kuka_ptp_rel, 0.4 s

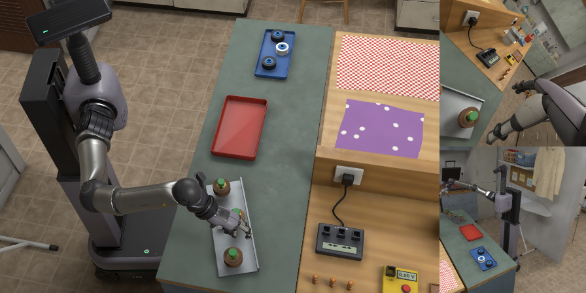R joints 138 80 63 74 -93 -75 9, 494 -506 1130, 0 0 -100, 96 -27 0, 81, tips 13 -11 103, 20 89 104, 5 90 105, -8 34 56. Torso joints 777. Base. Camera 560 -1156 2381, -6 60 -80, 100 1 -7

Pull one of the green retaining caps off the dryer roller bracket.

PTP_REL {A1 -2.81, A2 4.22, A3 -2.82, A4 5.06, A5 -1.64, A6 5.84, A7 2.06}
GRIP(56.6)
SET_thumb({thumb_x 0.2, thumb_y 16.2, thumb_z 1.3})
SET_index({index_x -0.1, index_y -18.1, index_z 1.0})
SET_middle({middle_x 0.4, middle_y -15.9, middle_z 0.0})
